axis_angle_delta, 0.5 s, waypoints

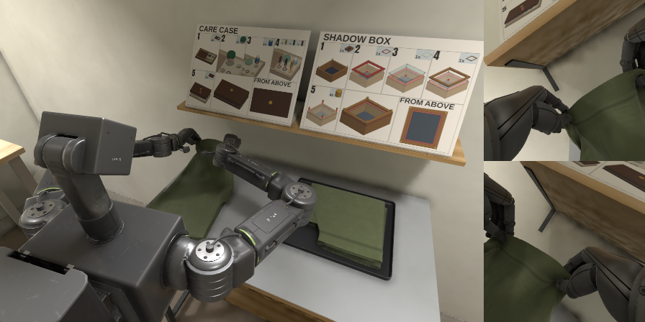R 651 -34 161, 53 22 -82, 84 3 55, 0, tips 14 37 102, 17 47 105, 3 46 104, -11 42 102, -23 43 92. L 656 104 161, 54 -24 -81, -84 -4 -54, 0, tips 15 -43 101, 19 -50 107, 3 -38 102, -10 -38 102, -23 -40 92. Base. Camera -197 -379 782, 76 26 -60, 30 -95 -3

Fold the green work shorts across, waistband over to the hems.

right position: -4.0 -0.1 2.1; rotation: 0.00 0.99 0.13 1.4; thumb: 0.1 1.2 -0.5; index: -0.1 -0.9 -0.3; middle: 0.1 -0.3 -0.1; ring: 0.0 0.0 0.0; little: 0.0 0.0 0.0
left position: -4.0 -0.1 2.1; rotation: 0.11 0.97 -0.23 1.6; thumb: 0.0 -1.4 -0.7; index: -0.2 2.1 -0.8; middle: 0.1 0.0 0.0
base: 0.0 0.0 0.0
